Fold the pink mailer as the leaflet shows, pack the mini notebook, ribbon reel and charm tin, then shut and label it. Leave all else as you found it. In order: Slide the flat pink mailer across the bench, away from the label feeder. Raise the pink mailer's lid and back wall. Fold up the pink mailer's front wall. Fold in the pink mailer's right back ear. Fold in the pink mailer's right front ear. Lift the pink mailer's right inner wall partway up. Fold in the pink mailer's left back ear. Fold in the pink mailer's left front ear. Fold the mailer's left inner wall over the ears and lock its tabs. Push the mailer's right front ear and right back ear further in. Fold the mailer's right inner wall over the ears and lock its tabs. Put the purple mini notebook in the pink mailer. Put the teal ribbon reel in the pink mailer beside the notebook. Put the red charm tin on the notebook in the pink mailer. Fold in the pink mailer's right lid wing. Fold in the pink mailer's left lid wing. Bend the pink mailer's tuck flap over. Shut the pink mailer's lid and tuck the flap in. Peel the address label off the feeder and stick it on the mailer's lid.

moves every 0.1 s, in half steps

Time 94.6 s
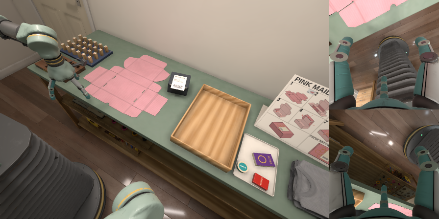C553 R496642254500600500409500540142t500418647i571541647m429541647e454552206 L407632371500600500592500460142t500582647i571459647m429459647e338571387

R498496499 L496498499
B501496497
B503484491
R501500498 L501498498 B505470483
B507460476
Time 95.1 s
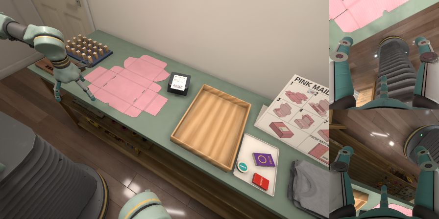C553 R502641248501600500410501544142t500418647i571541647m429541647e459552201 L417631367501600500590499457142t500582647i571459647m429459647e347571385

B508455473
B508457475
B506466480
B503481488
hold
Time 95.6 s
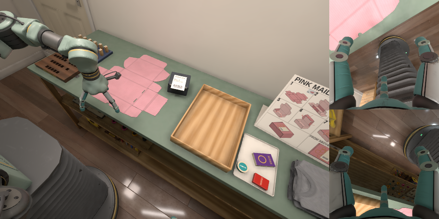C553 R519643231499600500413499550142t500418647i571541647m429541647e471552187 L443632356499600500587501450142t500582647i571459647m429459647e374571380

hold
hold
hold
hold
hold
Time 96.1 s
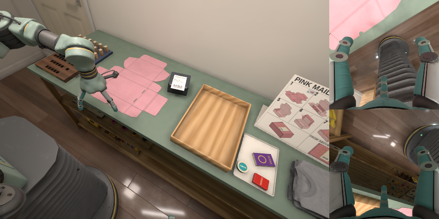C553 R517643231500600500413500550142t500418647i571541647m429541647e471552188 L441632357500600500587500450142t500582647i571459647m429459647e374571379

hold
hold
hold
hold
hold
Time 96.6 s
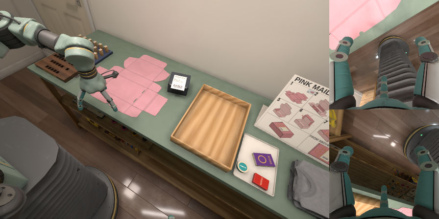C553 R517642232500600500413500550142t500418647i571541647m429541647e471552187 L441632357500600500587500450142t500582647i571459647m429459647e374571380

hold
hold
hold
R496498501
R496504507502498501500
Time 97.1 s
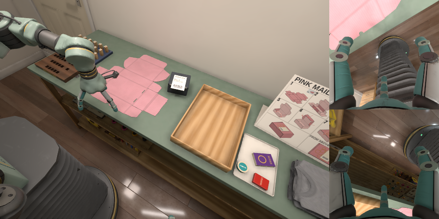C553 R517642232500600500413500550142t500418647i571541647m429541647e471552187 L441632357500600500587500450142t500582647i571459647m429459647e374571380

R495512517505496503500e516526496
R494522530509494504500e523544492
R493528542513490506500e532562490
R491536558515486506500e539574492
R490538576516482508500e549588496
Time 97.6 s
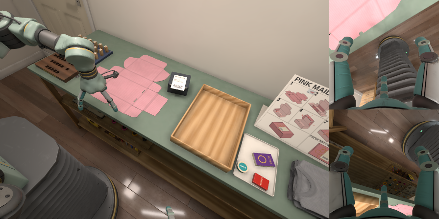C553 R516648239496600507411493544142t500418647i571541647m429541647e475560186 L441632357500600500587500450142t500582647i571459647m429459647e374571380

R489540594519478507500e558598507
R489536611521474508500e565606519
R488530629523470506500e572610534
R487518643522466502500e576610549
R484506653521464499500e579600569
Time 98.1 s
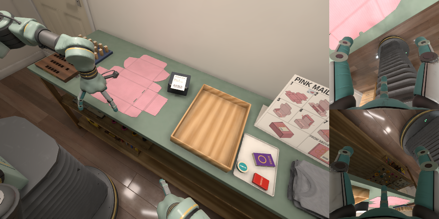C553 R514655263489597520404484525142t500418647i571541647m429541647e487580189 L441632357500600500587500450142t500582647i571459647m429459647e374571380

R483492659518462494500e580588581
R480476660517460490500e578570597
R480460660516460486500e573552608
R479446656513460483500e568534617
R477434649512462478500e561516622 Le505500497
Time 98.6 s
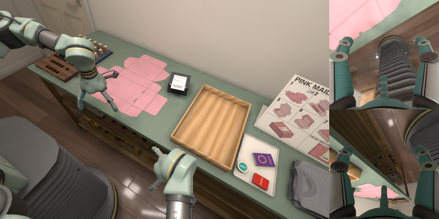C553 R511649295490596527401490497142t500418647i571541647m429541647e502594208 L441632357500600500587500450142t500582647i571459647m429459647e374571380

R475422640511464476500e551500621
R474414628509466473500e541482618
R474410613508470471500e533470610
R474412599508474471500e524460597
R475418585507480473500e517458585
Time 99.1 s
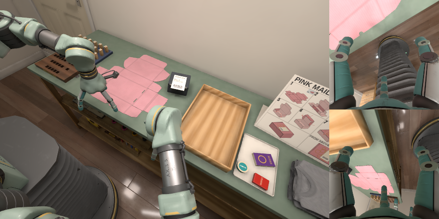C553 R507634319501595531404509475142t500418647i571541647m429541647e510591230 L441632357500600500587500450142t500582647i571459647m429459647e374571380

R478424569504484476500e511458575
R482434553503486480500e506462562
R483448539502490484500e503466544
R489464526503494488500e501476527
Re500486515
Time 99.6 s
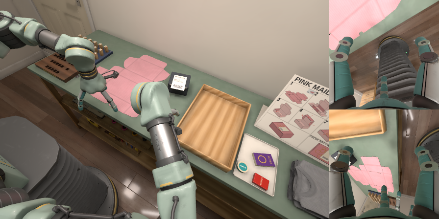C553 R504623328510594534407521468142t500418647i571541647m429541647e511584241 L441632357500600500587500450142t500582647i571459647m429459647e374571379

R495488505
hold
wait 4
R494494498
hold
hold
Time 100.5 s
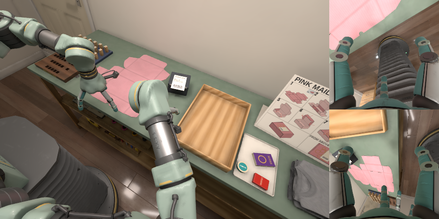C553 R504622329510594534408522468142t500418647i571541647m429541647e511583242 L441632357500600500587500450142t500582647i571459647m429459647e374571380

hold
R495496503501498498500t500501500i499500500m501500500 L497496503t500499500i499501500m501501500
R494496521502494499500t500509500i492496500m508496500 L494494523503504497500t500491500i492505500m508505500
R493498544503488497500t500512500i490494500m510494500 L492492547506510493500t500488500i490506500m510506500
R491498566505484495500t500511500i491494500m509494500 L487490571509514488500t500489500i490505500m510505500
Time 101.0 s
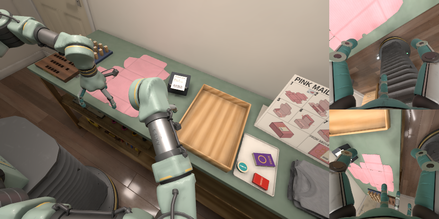C553 R503622333510593535409523465127t500428647i562536647m438536647e512582244 L441631361502600502585499448127t500572647i562464647m438464647e373570380

R489500580506480493500t500508499i491495499m509495499 L485490587512516487500t500492500i491505500m509505500
R489502588508478492500t500506500i491495500m509495500 L483490597514518485500t500494500i490505500m510505500
R489504594508476492500t500505500i491495500m509495500 L483492603515520483500t500495500i490506500m510506500
R488506598508474492500t500506500i490494500m510494500 L479494608515522483500t500495500i491506500m509506500
R489508603508472492500t500507500i490494500m510494500 L477496616517524482500t500493500i490506500m510506500
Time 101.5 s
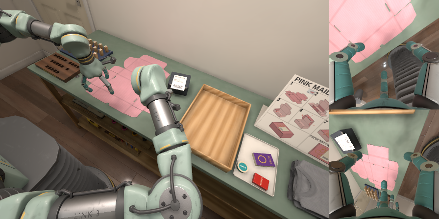C553 R501623351508591541417529452099t500439647i548528647m452528647e512582258 L438630381513599510577496437099t500562647i548472647m452472647e362570386

R488514607510472492500t500508500i490494500m510494500 L476500620517524482500t500492500i490506500m510506500
R488518608511470490500t500508500i490494500m510494500 L473504623518524480500t500492500i490506500m510506500
R488524608511470490500t500508500i490494500m510494500 L473508625518524480500t500492500i491505500m509505500
R490526609511470490500t500508500i496497500m504497500 L470512627518524480500t500491500i496502500m504502500
R490530607511472490500t500508500i496498500m504498500 L469518626518524480500t500492500i496502500m504502500
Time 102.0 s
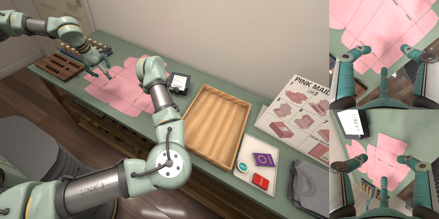C553 R499628373504588548430537439072t500451647i536521647m464521647e509585274 L434632406528594517565495424072t500549647i536479647m464479647e348574392

R491536605511472490500t500503500i498499500m502499500 L469522626518524480500t500493500i499500500m501500500
R492540601511472490500t500507499i487493497m513493497 L467526624517524482500t500493499i488507497m512507497
R495544598511472490500t500503500i499500500m501500500 L468530620517524482500t500497500i499501500m501501500
R496548594510474492500t500505500i502501500m498501500 L469536616517522482500t500494499i494503499m506503499
R497550588510476492500t500503500 L472540613517520484500t500498500i504497501m496497501
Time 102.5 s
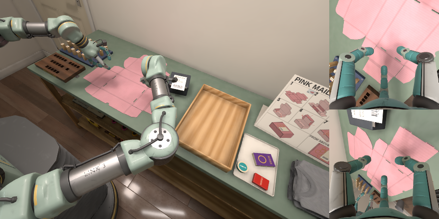C553 R498636393499584554445544429062t500458647i532519646m468519646e504591290 L429638430543588522551497414057t500540646i530482646m470482646e337584395

R501552581508478492500t500503500 L474544607514518485500
R503554575508480494500 L477546602514516487500
R507552568505484495500 L481548594511512489500i502499500m498499500
R511552561505488495500 L486548585508510492500
R513548551 L493546575
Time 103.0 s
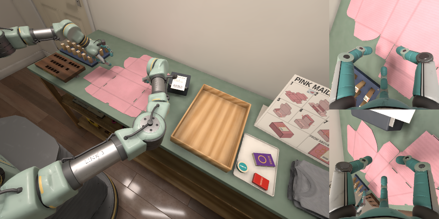C553 R500647408495582557456549425062t500461646i534520646m466520646e497599303 L425647450551583523542499409063t500540646i534480647m466480647e335595396

R515544543 L497546565
R518538534 L501540552
R516532525 L502536538
R511522513 L502522523
hold
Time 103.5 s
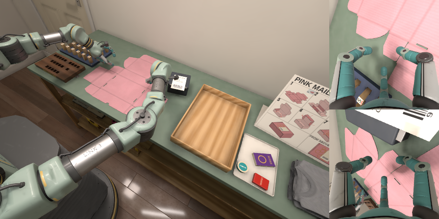C553 R503655415495582557456550425062t500461646i534520646m466520646e490604311 L426655460552582523542500409063t500540646i534480647m466480647e345601394

hold
R499496498500500500500
hold
hold
hold
hold
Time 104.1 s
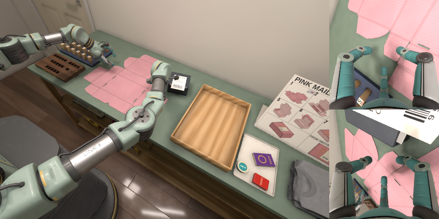C553 R503655415495582557457550425062t500461646i534520646m466520646e489604312 L426655460552582524542500409063t500540646i534480647m466480647e346602394

hold
R497496495 L496494493
R498496493 L496492493
L496492493
hold
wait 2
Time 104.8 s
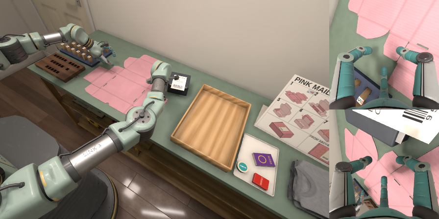C553 R503655415495582557457550425062t500461646i534520646m466520646e489604312 L425655460552582524542500409063t500540646i534480647m466480647e345601394

R500518494 L490518497
R501536490 L484536498
R499542487 L483542495
R495534486 L487534493
R489518480 L486518482
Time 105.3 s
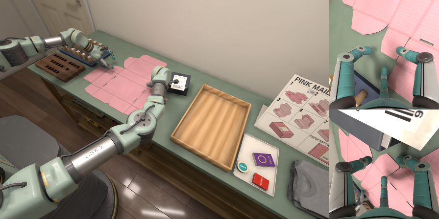C553 R503661413495582557456550425062t500461646i534519646m466520646e490607311 L423661460552582524542500409063t500540646i534480647m466480647e344605394

R483506471 L481508470
R474502456 L473500455
R467500444i501503501 L467500444
R462500432 L462498434
R456500424i502504501 L458498425m497501501
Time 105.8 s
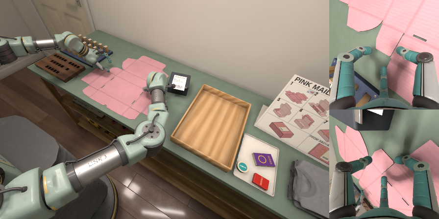C553 R498661404496582557457550425061t500461646i533517646m466520646e497608301 L418662451552582524542500409062t500540646i534480647m468480646e331604396

R453500419i502505501 L453498419
R452500417 L452498417m496501501
R452500417i503506501 L452500417
R451500419 L453500419m496500500
R454500424i503506501 L456500424m495500500
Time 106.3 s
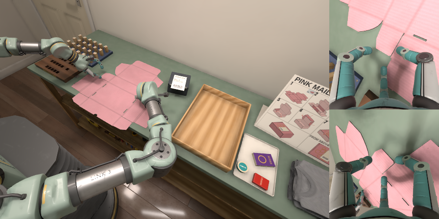C553 R489661389496582557457550425061t500461646i533518646m466520646e505608287 L409661435552582524542501409062t500540646i534480647m468480646e315603395

R458500431i503507501 L460500432
R466502441 L466498441m494500501
R474498456499500502500i504507501 L474494452
R491484479504504509500 L487470455498502499500
R509466506509510515500 L501444451496504501500
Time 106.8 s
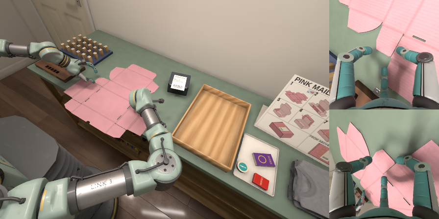C553 R484660380495581558455550426063t500461646i534522647m466520646e508608278 L404660424552582524541500409064t500540646i534480647m463480647e305602394

R524450533515516523500 L513428427493510502500
R536442553520518526500i501499500 L521428396488516505500m502500500
R540448568523520531500i498496499 L523440365486524507500m503500499
R543462580525522531500i498496499e484520535 L525454345483528508500
R538482583525522531500 L526472333481530509500m502500500
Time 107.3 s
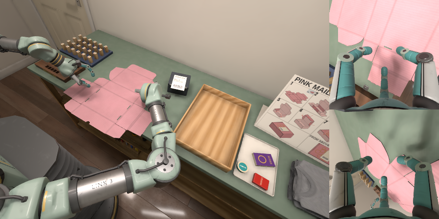C553 R491651392488571569437549439063t500461646i535521647m466520646e507610280 L408648402551585510530494405063t500540646i534480647m465481646e307595394

R535496580523522531500i499498500 L525486327479532509500
R526510567521520528500 L527500329479532509500
R519516553519518524500 L528510334479532509500
R510514534514514516500 L527524346481530509500
R504506516508508508500 L527532360481526507500
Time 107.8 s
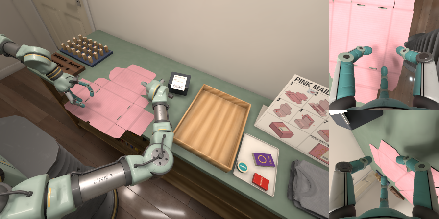C553 R496653404486560579423543454062t500461646i534520647m466520646e503617287 L414650369546588488510482402063t500540646i534480647m466480647e318594396

L523540382486520507500
L521540406
L514528440496508501500
L506516469
L501504488498502499500
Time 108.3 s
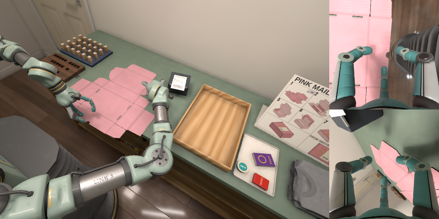C553 R496653405486559580422543455062t500461646i534520647m466520646e502618287 L418656354543588480503477403063t500540646i534480647m466480647e329600396

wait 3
R498496499
hold
L498500501
hold
hold
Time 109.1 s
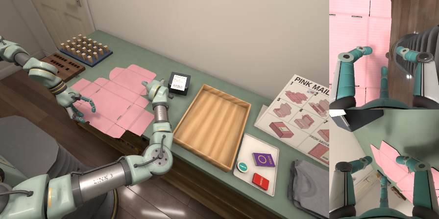C553 R496653405486559580422543455062t500461646i534520647m466520646e502618287 L418656354542588480503476403063t500540646i534480647m466480647e329600396

hold
hold
R498506499 L501510498
R498516501 L503522497
R498520501 L503534497
R498516499 L502540499
